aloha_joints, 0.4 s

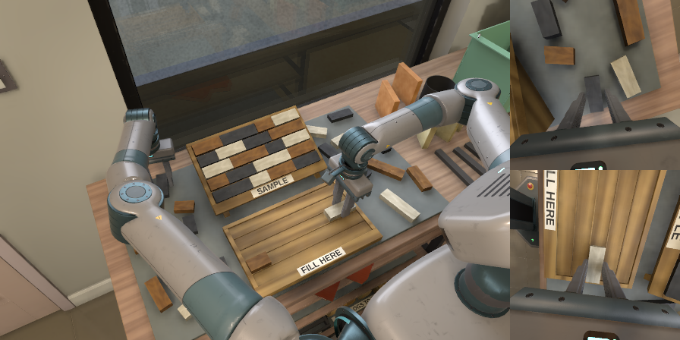R joints 83 38 -93 128 -99 88 1, 457 -138 50, 0 0 -100, 100 0 0, 33. L joints 89 23 -106 44 101 -78 6, 803 296 32, 0 0 -100, 24 97 0, 48. Torso joints 640. Base. Camera 13 346 957, 58 -28 -77, -45 -89 -2
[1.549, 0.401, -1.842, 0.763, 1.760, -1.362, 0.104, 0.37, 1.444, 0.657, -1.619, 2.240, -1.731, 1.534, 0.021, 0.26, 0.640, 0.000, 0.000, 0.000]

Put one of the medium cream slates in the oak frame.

[1.547, 0.395, -1.841, 0.751, 1.761, -1.363, 0.097, 0.06, 1.442, 0.655, -1.620, 2.237, -1.732, 1.534, 0.021, 0.36, 0.640, 0.000, 0.000, 0.000]
